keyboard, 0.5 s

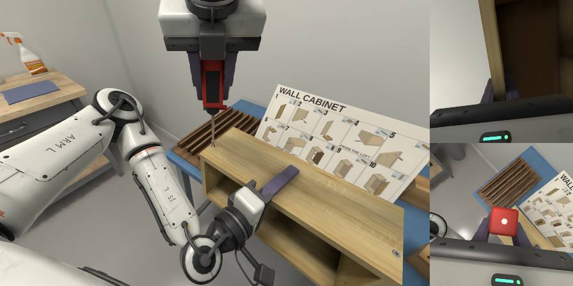R -4 162 336, -1 90 43, 100 0 1, 42. L 176 321 241, 77 0 63, 0 100 0, 16. Base. Camera 503, 0 67 74, 100 0 0

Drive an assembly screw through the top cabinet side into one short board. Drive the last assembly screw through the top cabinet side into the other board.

R> f2 w1 x10 L> x16
